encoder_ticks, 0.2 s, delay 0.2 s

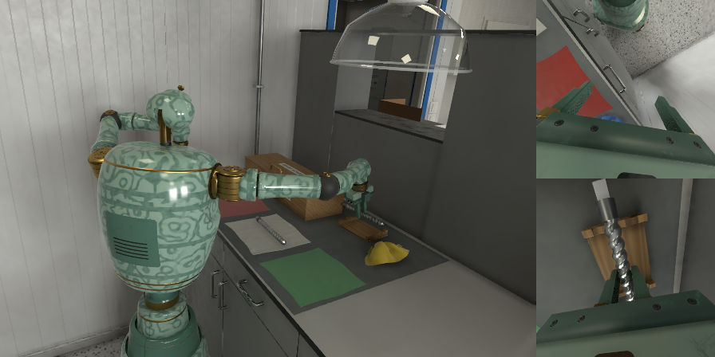R joints 96 75 -90 62 -124 92 -89, 484 -665 980, 16 -16 -97, 73 -64 22, 22. L joints 119 36 -98 119 -105 103 -131, 394 121 1070, 0 0 -100, 0 100 0, 110. Torso joints 318. Base. Camera -1015 -658 1644, 91 25 -34, 28 -96 5
3137,2903,1026,2750,640,3093,1040,22,3405,2459,930,3403,853,3225,555,110,318,0,0,2048

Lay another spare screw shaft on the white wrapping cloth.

3160,3016,1027,2993,601,3205,1132,12,3405,2460,930,3405,852,3225,556,110,318,0,0,2048
